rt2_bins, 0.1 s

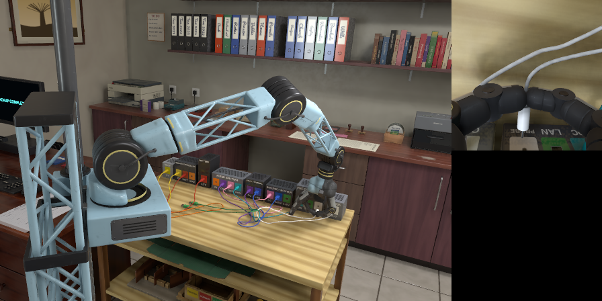R 855 219 835, -10 5 -99, -74 66 11, 0, tips 0 -12 158, 30 94 177, 0 8 161, -30 95 176. Base. Camera -5 -986 1565, 33 89 -31, 94 -34 4

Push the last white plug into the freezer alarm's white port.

0 124 125 128 129 127 128 255 128 128 128 128 128 128 128 128 128 128 128 128 128 128 128
